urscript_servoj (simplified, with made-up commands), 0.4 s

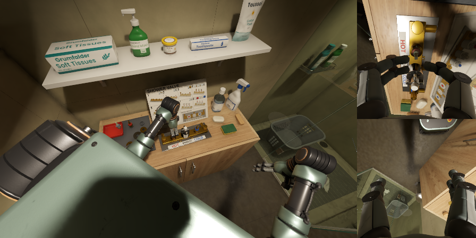R joints 11 4 103 4 -114 -89, 462 -258 1013, 0 0 -100, 0 100 0, 126, tips 0 -75 146, 12 74 147, -12 74 147. L joints 6 10 100 10 -105 -129, 446 289 964, 0 0 -100, 65 76 0, 26, tips 0 22 130, 12 -21 131, -12 -21 131. Torso joints 909. Base. Head 32 54. Camera 116 39 1661, 50 31 -81, 53 -85 0
right: servoj([0.1851, 0.0717, 1.7975, 0.0772, -1.9819, -1.5532])
right: rq_move(0)
right: set_thumb([0.000, -0.075, 0.146])
right: set_index([0.012, 0.074, 0.147])
right: set_middle([-0.012, 0.074, 0.147])
left: servoj([0.0964, 0.1747, 1.7371, 0.1816, -1.8249, -2.2432])
left: rq_move(203)
left: set_thumb([0.000, 0.022, 0.130])
left: set_index([0.012, -0.021, 0.131])
left: set_middle([-0.012, -0.021, 0.131])
set_torso([0.909])
set_base([0.000, 0.000, 0.0000])
set_head([0.5574, 0.9434])

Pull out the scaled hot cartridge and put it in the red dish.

left: servoj([0.0856, 0.1618, 1.6584, 0.1650, -1.7365, -2.2588])
left: rq_move(202)
left: set_thumb([0.000, 0.022, 0.129])
set_base([0.000, 0.000, -0.0005])
